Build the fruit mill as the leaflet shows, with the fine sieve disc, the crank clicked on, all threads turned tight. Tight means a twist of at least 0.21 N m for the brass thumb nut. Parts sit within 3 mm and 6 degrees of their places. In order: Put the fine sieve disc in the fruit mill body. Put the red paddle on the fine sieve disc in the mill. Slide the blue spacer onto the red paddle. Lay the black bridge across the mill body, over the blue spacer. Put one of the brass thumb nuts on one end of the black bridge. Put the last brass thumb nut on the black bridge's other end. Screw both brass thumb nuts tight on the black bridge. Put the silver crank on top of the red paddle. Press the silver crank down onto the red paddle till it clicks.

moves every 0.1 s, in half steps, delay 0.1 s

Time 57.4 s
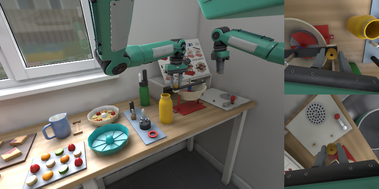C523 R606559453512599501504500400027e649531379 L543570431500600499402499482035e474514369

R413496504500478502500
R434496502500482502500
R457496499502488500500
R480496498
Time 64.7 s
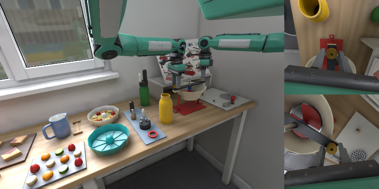C523 R590569454500600500504500600035e663514397 L543570431500600499440501580035e469503377

R498498498500396500500 L498498498502394500500
R498496498500474500500 L498498498500476500500
R498496498500566500490 L498498498500566500489
R498498498500614500500 L498498500500614500500e492468521
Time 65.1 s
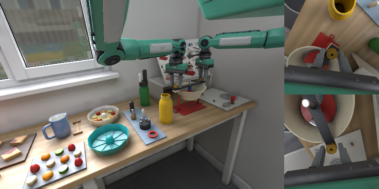C523 R590569454500600500495500600027e664512398 L543570431500600499433500574027e469504376

R498498498500622500500 L498498498500622500500
R498498498502624500497 L498498498500624500500
R497498497502626500500 L498498498500626500496
R496498499500624500500 L498498498500624500500
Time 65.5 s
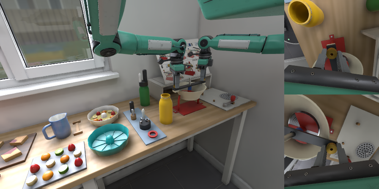C523 R590569454500600500582499557027e658520392 L543570431499600499527501596027e468497380

R496498499500622502500 L498498500500622500500
R496498499502622500500 L500498500500622500500
R496498499502622500500 L500498500500624500500
R496498499502622502500 L500498500500622498500e503474515
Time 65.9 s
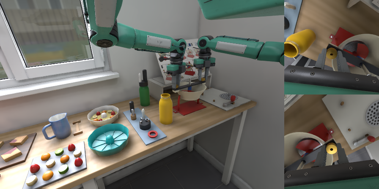C523 R590569454501600500596499473027e649529384 L543570431499600499592501540027e467489385

R496498499502622502500 L500498500500622498500
R496498499502624502500 L502498500500624500500
R496498499502616502500 L502498500500616500500
R496498499502576500500 L502498500500576498500
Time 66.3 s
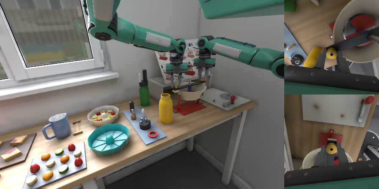C523 R590569454501600500551500414027e636536377 L543570431499600499594500466027e467484388

L504498501502530498500
R496498499500504502500
hold
R496498499502490502510 L504496501500492498510
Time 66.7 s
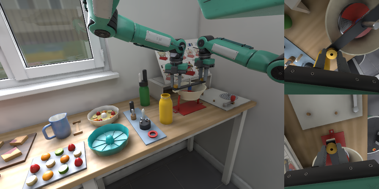C523 R590570454501600500539500408028e634536375 L543570431499600499589500454027e467483388

R496498499502448500508 L504496501500450498508
R498498500500404500500 L502498500502404500500
R502496498500380500500 L500500498502380500500e499534484
R503496497500378500500 L501498496500378500500
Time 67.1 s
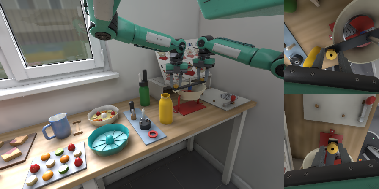C523 R589570454500600501583500444035e643533380 L543570432500600500600501508035e467486386

R501498496500378500500 L499498496500376500500
R499498496498376500500 L497498497500376500500
R498498498498376500500 L498498498502376500500
R498498500500378500500 L498500498502376500500
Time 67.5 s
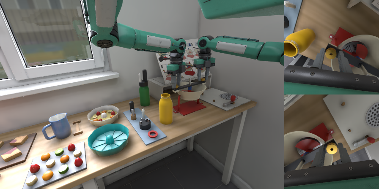C523 R589569454500600500596499529035e654524388 L543570431499600499556501583035e467493383

R500498498500378500500 L498498498500376500500e507540479
R501496496498378500500 L498498498500378500500
R499496496498378500500 L499500496502378500500
R498498498500378500500 L499498496502378500500
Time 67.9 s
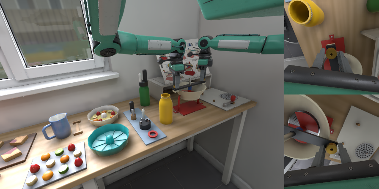C523 R590569454500600500526500596035e661516395 L543570431500600500459500591035e468501378

R498498498500376500500 L498498498500376500500
R498498498500392500500 L498498498500392500500
R500498498500476500500 L498500498500476500500e508510493
R498498498500568500490 L498500498502568500489
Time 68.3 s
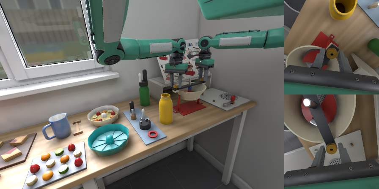C523 R590569454500600501476499597035e665510399 L543570431500600499420501560035e470506375

R497498497500614500500 L498496498502614500500
R497498497500624500500 L498496498500624500500
R498498498502624500500 L498496498500624500500
R497496497502624500500 L498496498500624500496
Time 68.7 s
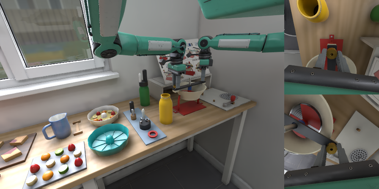C523 R590570454501600500566499575027e660518393 L543570431500600500504500600027e468498379

R496496499502624500496 L498496498500624500500e498468520
R496496499502624502500 L498496500500624500500
R496496499502624502500 L500496500500624500500
R496496499502624502500 L500496500500624500500
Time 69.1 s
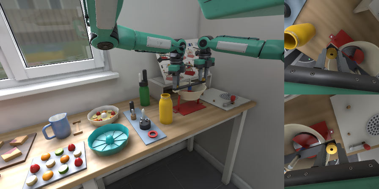C523 R590570454500600500600500495027e652526386 L543570431500600499581501559027e467491383

R496496499500624500500 L500496500500624500500
R496496499502624502500 L500496500500624500500
R496496499502624502500e437532468 L502496500500624498500
R496496499502606500510 L502496500500606498510
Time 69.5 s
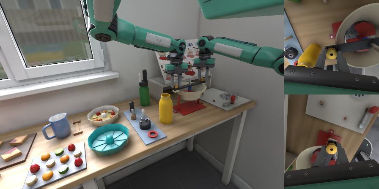C523 R590570454500600500567500426027e640534378 L543570431499600499599500485027e467484387

R496496499500524500508 L502496500502524500508
R498496500500434502500 L500496500502434500500e502520492
R502498498500388500500 L500498498500388500500
R501498496500378500500 L500498498500378500500
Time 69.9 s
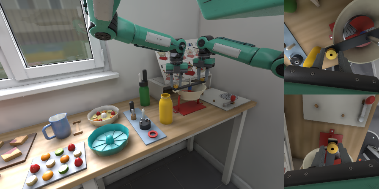C523 R590569454501600500583500444035e644532381 L543570431500600499600501509035e467486386

R499498496500378500500 L498498498502378500500
R500496498500376500500 L497500495502376500500
R500498498498376500500 L498500498500376500500e504538480
R498498498498376500500 L498498498500376500500
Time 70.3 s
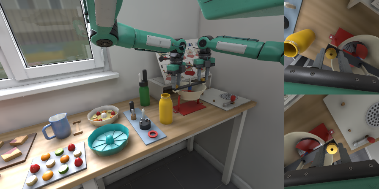C523 R590569454501600501596499529035e655524389 L543570431499600499556501583035e467493383

R498498498500376502500 L498498498502376500500
R500496498500376502500 L498498498502376500500
R501498496500378500500 L499500496500378500500
R498498498500378498500 L498498498500378500500e513540476
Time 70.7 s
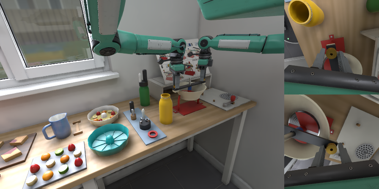C523 R590570454500600501536499593035e662515395 L543570431500600499469501595035e468500379

R498498498498378500500 L498498498502378500500
R498496498498394500500 L498500498502392500500
R500496498500476500500 L498498498502474500500
R498498498502566500490 L501498496500566500490
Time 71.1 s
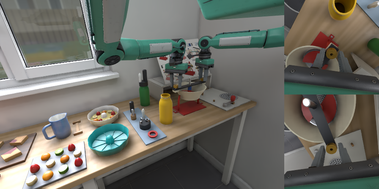C523 R590569454500600500476500597035e665510399 L543570431500600499420500560035e470506375

R497498497502614500500 L498496498500616500500
R497498497502624500500 L498498498500624500500
R496498499500626500496 L498498498500624500496
R498498498500624500500 L498498498500622500500e498470520
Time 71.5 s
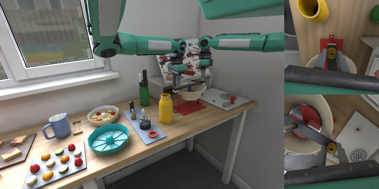C523 R590569454500600500558500581027e660518394 L543570431500600500494500600027e468498380

R496498499502622500500 L498498498500622500500
R496498499502624500500 L498498500500624500500
R496498499502622502500 L498498500500622500500
R496496499502624502500 L500498500500624500500
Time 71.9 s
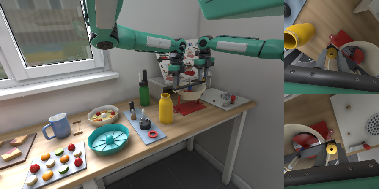C523 R590569454500600500600500506027e653526387 L543570431500600499573501568027e467491384

R496496499502624500500 L500498500500626500500
R496496499502624500500 L500498500500624500500
R496496499502624502500 L502498500500624500500
R496496499502608502510 L502498500500608498510e504482509
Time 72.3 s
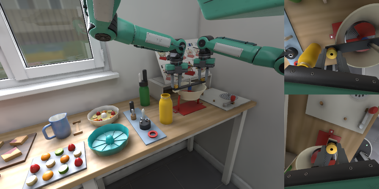C523 R590570454500600500559500419028e641534379 L543570431499600499597501475027e467484387

R496496499502524500508 L502498500502524498508
R498498498500434500500 L502498500502434500500
R502498498500386500500e563466540 L500498498500386500500
R502498498500378500500 L500498498500378500500
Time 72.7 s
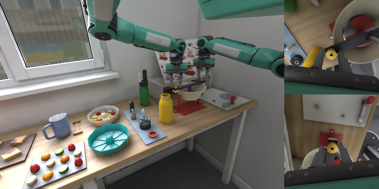C523 R589569454501600500583500444037e644532381 L543570431500600499600500509035e467486386

R500498498500376500500 L498498498500378500500
R498498498498376502500 L498498498500376500500
R499498496498376500500 L497498497502374500500e504538480
R499496496500376500500 L499498496502376500500
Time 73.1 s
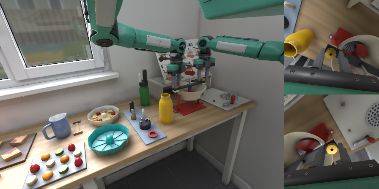C523 R590570454500600500596499529035e655524389 L543570432500600499555501583035e467493383

R498496498500378500500 L499498496500378500500
R498498498500380500500 L498498498500378500500
R500498498498378500500 L498500498502376500500
R500498498498376500500 L498498498502376500500
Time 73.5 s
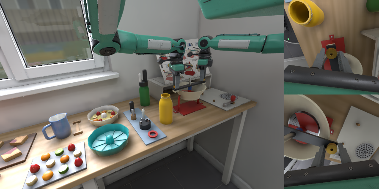C523 R590570454500600501537499593035e662515396 L543570431500600499469500595035e468500378

R498496498500378500500 L498498498500378500500e515540477
R499498496500384500500 L498498498500384500500
R498498498500426500500 L499500496500426500500
R498498498500474500500 L498498498502474500500
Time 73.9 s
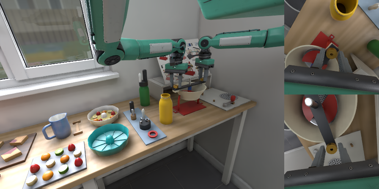C523 R590570454500600501463499593035e665508400 L543570431500600499412501548035e470507374

hold
R498498498500500500500
L498498498500500500500
hold
R499496496500508500500 L499498496500508500500
R499496496500550500500 L499498496500550500500
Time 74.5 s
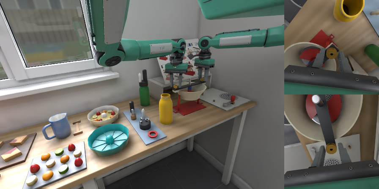C523 R590570454500600501461500592035e665508400 L543570431500600500412500547035e470507374

R498498498500596500490 L498498498500596500490
R498498498500618500500 L500498500500618500500
R498498498502624500500 L498498498500624500500
R498498498502622500500 L500498498500622500497e495468522
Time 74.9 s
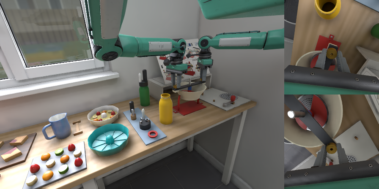C523 R590569454500600500538500592027e662515396 L543570431499600500471500596027e468499379

R497498497500624500497 L500498498500624500500
R497498497500624500500 L500498498500624500497
R496498499502622500500 L500498498500624500500
R496498499502624500500 L500498500498624500500
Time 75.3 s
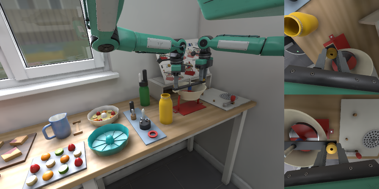C523 R590569454501600500592499539027e655523389 L543570431499600500547501588027e467492383

R496498499502624502500 L500498500498624500500
R496498499502622502500 L500496500500624498500
R496496499502622502500 L502496500500624498500e503476513
R496496499502624502500 L502496500500624500500
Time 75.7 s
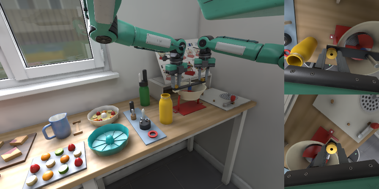C523 R590569454500600500588500452027e645532381 L543570431500600499598500518027e467486386

R496496499502606500508 L502496500502606500508
R496496499500526500500 L502496500502526500500
R496496499500434502500 L500498498500434500500
R500498498500386500500 L501500496500386500500
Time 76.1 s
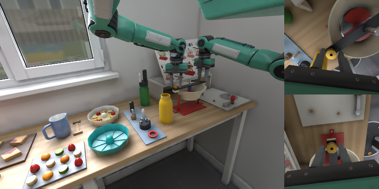C523 R589569454501600500560500420035e641534379 L543569431499600500597501476035e467484387

R500498498500376500500e563460542 L500498498502376500500
R500498498500376500500 L499498496500376500500
R500498498500378502500 L498498498500376498500e500538480
R499498496498376500500 L497500497502376500500
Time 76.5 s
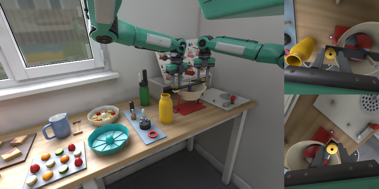C523 R590570454501600501600499496035e653525387 L543570431500600499580501560035e467491384

R499498496498378500500 L499498496502378500500
R498496498500376500500 L498498498500376500500
R498498498500378502500 L498498498500376500500
R498498498500378500500 L498498498502376500500
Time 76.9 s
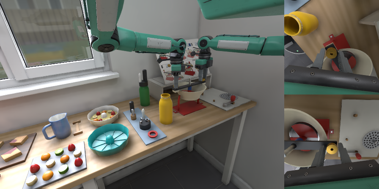C523 R589569454500600501565499576035e661517394 L543570431500600499503501600035e468498380

R500498498498376500500 L501498496502376500500e511540476
R500496498498378500500 L498500498500378500500
R498496498500392500500 L498500498500392500500
R498498498500476500500 L498498498502476500500
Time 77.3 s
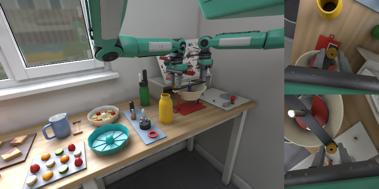C523 R590569454500600500475500597035e665509400 L543570432500600499419500559035e470505375

R498498498500566500490 L499498496502568500490
R497498495502614500500 L498498498500614500500
R497498497502622500500 L498498498500622500500
R496498499502624500500 L500498498500624500496e495468522
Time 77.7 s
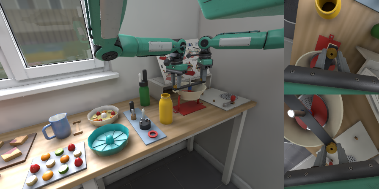C523 R590569454500600501527499596027e662515396 L543570431499600500460500592027e468499379

R496496499500626500497 L500498498500624500500
R496496499502624500500 L500496498500624500500
R496496499502624502500 L500496498498624500500
R496496499502624502500 L500496500498624500500
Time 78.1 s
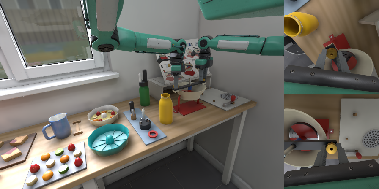C523 R590570454501600500592499539027e656523389 L543570431499600500547500588027e467492383

R496496499502626500500 L500496500500624500500
R496496499502626500500 L500496500500626500500
R496496499502624500500 L502496500500624500500
R496496499502622502500 L502496500500622498500e506478511
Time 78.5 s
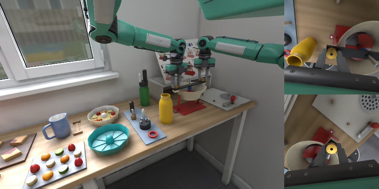C523 R590570454501600500582499442027e645532381 L543570431499600499600501507027e467485387

R496496499502606502508 L502496500500606498510
R496496499502524502500 L502496500502524498508
R498498498500434500500 L500498498502434500500
R502498498500388498500 L501500496500386500500
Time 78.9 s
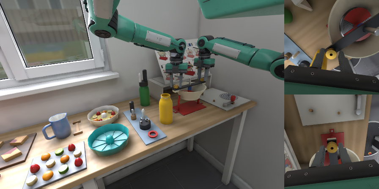C523 R589569454500600500568500427035e642533379 L543570431500600500599500486035e467484387

R502498498500378500500 L500498498500376500500
R501498496500376500500e556458545 L498498498500376500500
R498496498500378500500 L498498498502378500500
R498498498498378500500 L497498497502378500500
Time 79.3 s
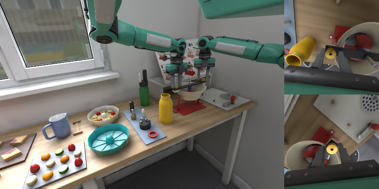C523 R590569454500600501600500508035e654525388 L543570431499600499572501569035e467490384

R498498498498378500500 L498498498500378500500e504538480
R501498496498378500500 L498498498500378500500
R500496498500376500500 L499500496500376500500
R498496498500376500500 L498498498502374500500
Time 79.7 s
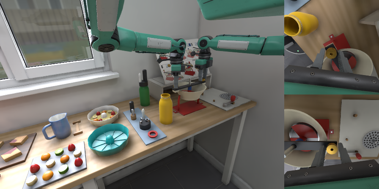C523 R590570454501600500565499576035e661516395 L543570431500600499503501600035e468498380

R498498498500378500500 L498498498502378500500
R498498498498378500500 L498498498502378500500
R498498498498394500500 L498500498500394500500e515536479
R498498498500474500500 L498500498500474500500
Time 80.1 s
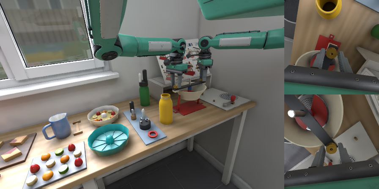C523 R589569454500600500483500599035e665509400 L543570431500600500424500565035e470505375

R501498496500568500490 L498498498500568500489
R499498496500614500500 L498496498502616500500
R497496497502624500500 L498496498500624500500
R497496497502624500497 L498496498500624500500
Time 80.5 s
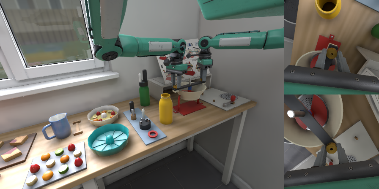C523 R590570454500600500539500592027e662515396 L543570431499600499472500596027e468499379

R496496499502622500500 L498496498500622500496
R496496499502622500500 L498496498500622500500e498468518
R496496499502622502500 L498496500500622500500
R496496499502624502500 L500496500500624500500
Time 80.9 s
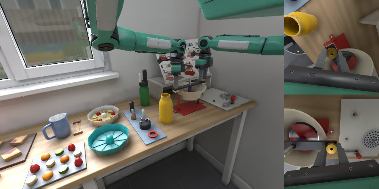C523 R590570454501600500592499539027e656523390 L543570431499600500547501588027e467492383

R496496499502624500500 L500496500500624500500
R496496499500624500500 L500496500500624500500
R496496499502622502500 L500496500500624500500
R496496499502624502500 L502496500500624500500
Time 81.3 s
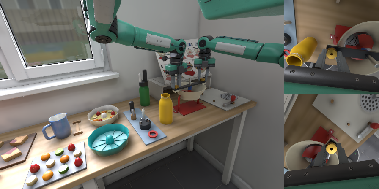C523 R590570454501600500587499451027e646531382 L543570431499600499598501518027e467485387

R496496499502614500500 L502496500500614498500e506480511
R496496499500574500500 L502496500500574498500
hold
L504496501
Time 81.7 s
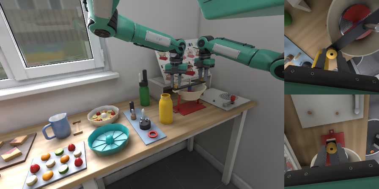C523 R590570454501600500539500408027e637535377 L543570431499600499588500453027e467482388

hold
L500498498500500500500
hold
hold
hold
L498498498500500500500
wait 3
R498496500502492500508 L500498498502490500510
